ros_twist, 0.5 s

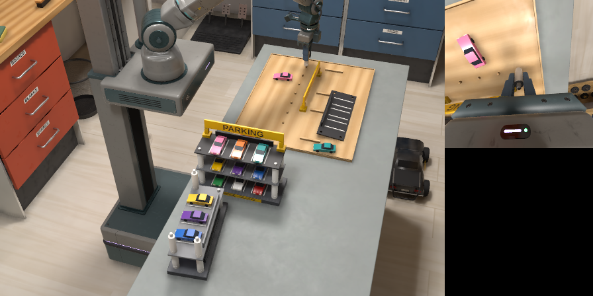R 496 368 885, 1 1 -100, 16 99 1, 17. Base. Camera 800 -1412 2041, -26 69 -67, 95 32 -4

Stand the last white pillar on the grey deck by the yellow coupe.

twist: {linear: {x: -0.022, y: -0.219, z: 0.102}, angular: {x: 0.00, y: 0.00, z: 0.00}}
gripper: {position: 0.000}
cmd_vel: {linear: {x: 0.000, y: 0.000}, angular: {z: 0.000}}
